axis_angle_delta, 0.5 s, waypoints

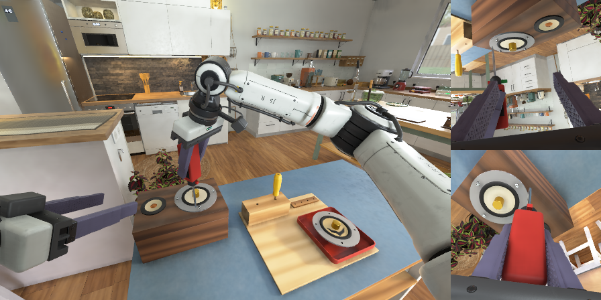R 558 -166 334, 33 16 -93, -45 89 -1, 42. L 504 17 335, 58 -66 -48, 75 67 -2, 80. Base. Camera 150 -46 598, 77 -45 -45, -50 -87 0

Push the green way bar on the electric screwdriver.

right position: -0.1 3.8 0.5; rotation: 0.10 -0.06 0.99 5.3; gripper: 3.2
left position: 1.9 -10.6 -1.8; rotation: -0.22 -0.30 -0.93 9.5
base: 0.0 0.0 0.0
